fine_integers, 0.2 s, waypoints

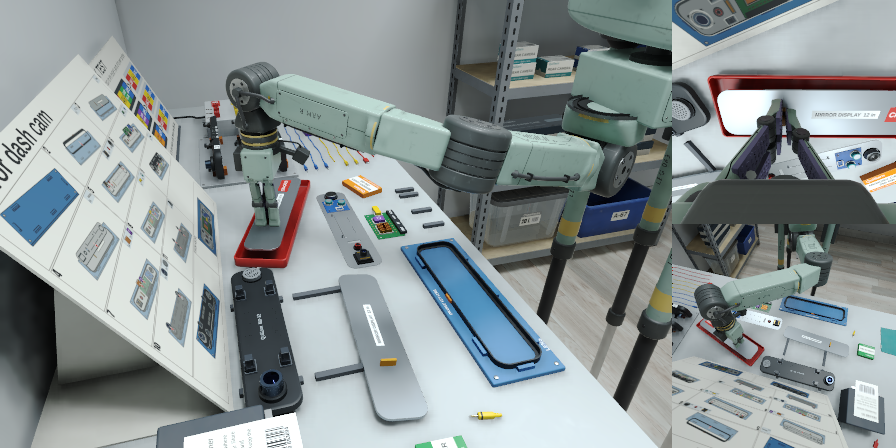R 823 -119 51, 0 0 -100, -33 -94 0, 3. Base. Camera 887 676 507, -21 -83 -52, -97 25 -2
82255,-11939,5052,30964,-5258,-31,320,0,0,0

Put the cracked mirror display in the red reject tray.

82168,-11988,3852,30945,-5253,-28,0,5,12,3
